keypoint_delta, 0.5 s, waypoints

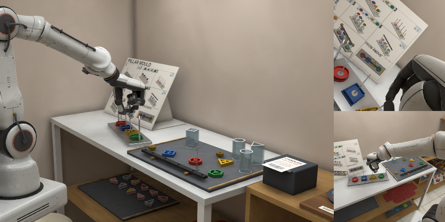R -143 451 1793, 12 99 10, 71 -15 69, 0, tips 24 54 154, 27 74 157, 9 64 91, -14 60 82, -31 58 74. Base. Camera 1350, 0 24 97, 100 0 0

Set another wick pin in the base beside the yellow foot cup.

R479506500527497500527494500t500503499i501496498m500500500r500499500l501500500 B500499500
